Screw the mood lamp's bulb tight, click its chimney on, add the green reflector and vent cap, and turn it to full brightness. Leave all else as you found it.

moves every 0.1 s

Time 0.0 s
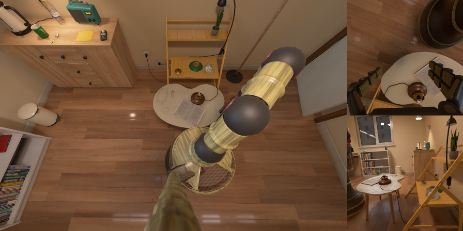C568 R615740357501600500407501462132e586575324

R500498499
R500500499
R500505499e501508501
R499512499e500515501
R499519499e500522501
R499524500e501526502
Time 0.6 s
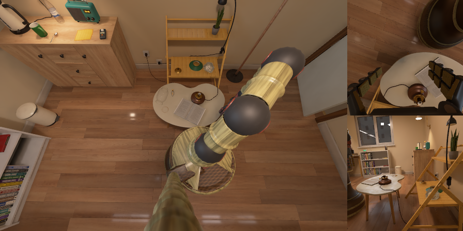C568 R615740357501600500407501462132e586576324

R500526499e502528503
R500524499e502526502
R500521499e501524501
R499521499e500523501
R499520499e500523501
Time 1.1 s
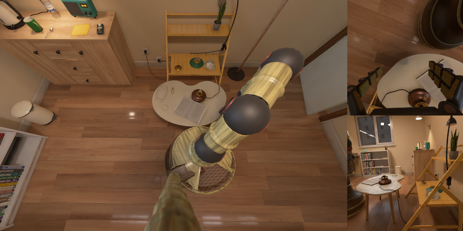C568 R615741357501600500407501462132e586577325

R499518499e500522501
R500518499e501521501
R500517499e501520501
R500517499e501520501
R499516499e500519501
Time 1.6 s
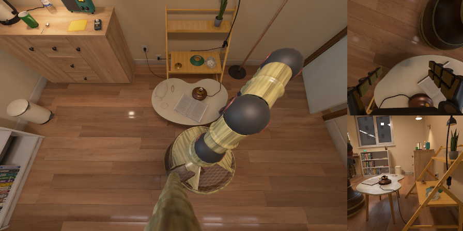C568 R615742357501600500407501462132e586577325

R499516499e500519501
R500515500e500518501
R500514500e500517500
R500510499e499515499
Re498509498
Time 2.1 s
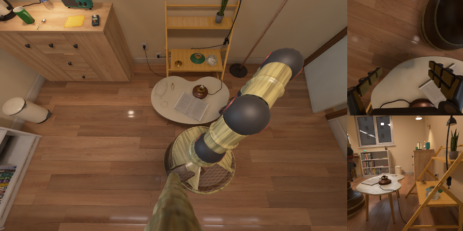C568 R615741357500600500407500462132e586576324

hold
R500498500
hold
hold
hold
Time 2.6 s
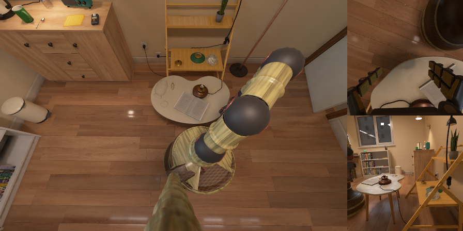C568 R615740357501600500407501462132e586576324

B499498501
B497493504
B496488507
B494483509
B492479511
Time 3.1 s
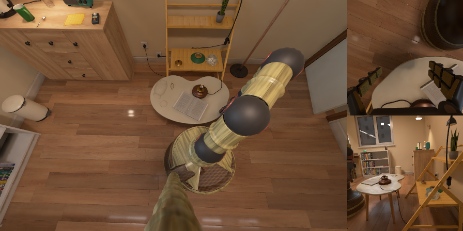C568 R615740357501600500407501462132e586576324

B490474514
B488469517
B487464520
B486461522
B485457523
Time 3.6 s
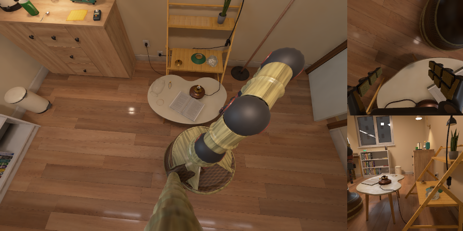C568 R615740357501600500407501462132e586576324

B483454525
B482451527
B481448528
B480445529
B480444530
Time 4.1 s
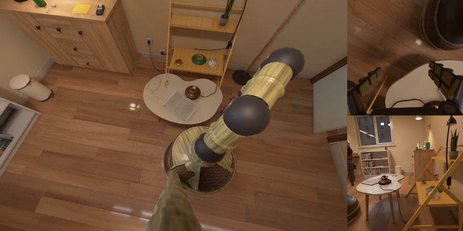C568 R615740357501600500407501462132e586576324

B480443531
B479442532
B479441532
B479441532
B480442531
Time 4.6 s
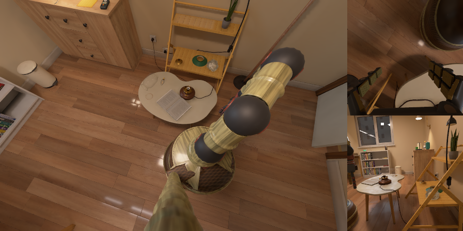C568 R615740357501600500407501462132e586576324

B480443531
B480444530
B480446529
B481449528
B483451527
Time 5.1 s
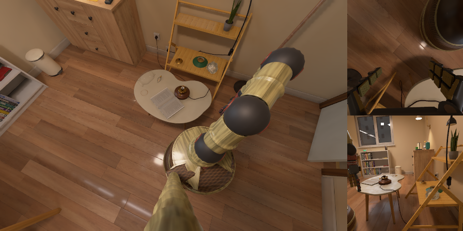C568 R615740357500600500407501462132e585576324

B484454525
B485458523
B486462521
B487466519
B489470516
